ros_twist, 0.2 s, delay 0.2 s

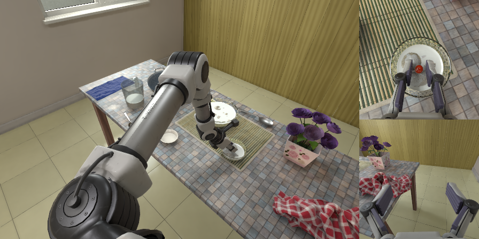R 566 -303 228, 89 44 -13, 44 -90 2, 96. L 642 429 61, 65 -16 -74, -23 -97 1, 25. Camera 104 69 767, 42 62 -67, 82 -57 0

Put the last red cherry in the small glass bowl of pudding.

right_twist: {linear: {x: -0.002, y: 0.000, z: 0.001}, angular: {x: 0.00, y: 0.00, z: 0.00}}
right_gripper: {position: 0.096}
left_twist: {linear: {x: -0.057, y: 0.013, z: 0.134}, angular: {x: -0.07, y: -0.01, z: -0.03}}
left_gripper: {position: 0.025}
